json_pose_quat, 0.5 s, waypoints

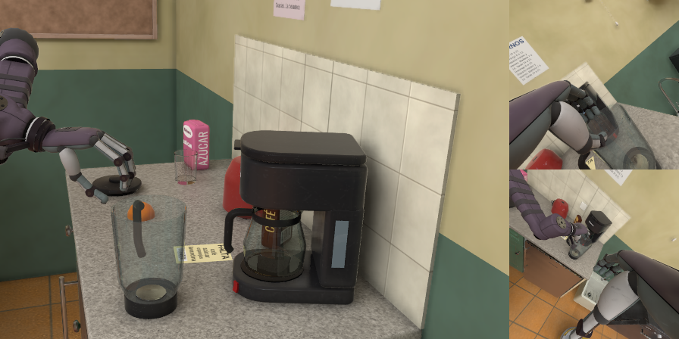R 514 -339 1343, 0 0 -100, 77 64 0, 114, tips 15 -24 137, 21 109 141, 4 109 141, -13 110 136, -28 111 118. L 743 -21 1142, 55 16 -82, -79 -22 -57, 32, tips 15 -19 140, 21 -66 140, 4 -66 140, -12 -66 136, -27 -68 121. Camera 1288 -831 1496, -30 90 -31, 94 33 4
{"right": {"position": [0.514, -0.339, 1.343], "rotation": [0.001, -0.424, -0.906, -0.002], "gripper": 0.114, "thumb": [0.015, -0.024, 0.137], "index": [0.021, 0.109, 0.141], "middle": [0.004, 0.109, 0.141], "ring": [-0.013, 0.110, 0.136], "little": [-0.028, 0.111, 0.118]}, "left": {"position": [0.743, -0.021, 1.142], "rotation": [0.240, -0.761, 0.575, -0.181], "gripper": 0.032, "thumb": [0.015, -0.019, 0.140], "index": [0.021, -0.066, 0.140], "middle": [0.004, -0.066, 0.140], "ring": [-0.012, -0.066, 0.136], "little": [-0.027, -0.068, 0.121]}}

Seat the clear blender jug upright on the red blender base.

{"left": {"position": [0.743, -0.022, 1.062], "thumb": [0.015, -0.018, 0.139], "ring": [-0.013, -0.066, 0.136]}}
